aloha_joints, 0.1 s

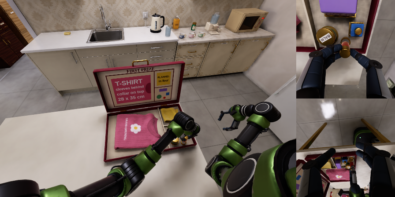R joints 52 18 106 42 -105 147, 428 -522 157, -2 26 -97, -100 -7 0, 50, tips 0 -34 146, 12 33 147, -12 34 147. L joints -55 25 86 22 -77 147, 385 -283 94, 0 0 -100, 1 -100 0, 17, tips 0 18 145, 12 -17 146, -12 -15 147. Torso joints 616. Base. Head -6 49. Camera 111 -11 819, 65 -6 -75, -10 -100 0
[-0.958, 0.435, 1.494, 0.383, -1.337, 2.568, 0.14, 0.000, 0.018, 0.145, 0.012, -0.017, 0.146, -0.012, -0.015, 0.147, 0.914, 0.316, 1.852, 0.731, -1.831, 2.570, 0.40, 0.000, -0.034, 0.146, 0.012, 0.033, 0.147, -0.012, 0.034, 0.147, 0.616, 0.000, 0.000, 0.000, -0.099, 0.851]

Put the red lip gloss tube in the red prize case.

[-0.959, 0.432, 1.484, 0.385, -1.325, 2.564, 0.02, 0.000, 0.011, 0.143, 0.012, -0.011, 0.145, -0.012, -0.009, 0.144, 0.914, 0.316, 1.851, 0.732, -1.831, 2.570, 0.40, 0.000, -0.034, 0.146, 0.012, 0.033, 0.147, -0.012, 0.034, 0.147, 0.616, 0.000, 0.000, 0.000, -0.098, 0.851]
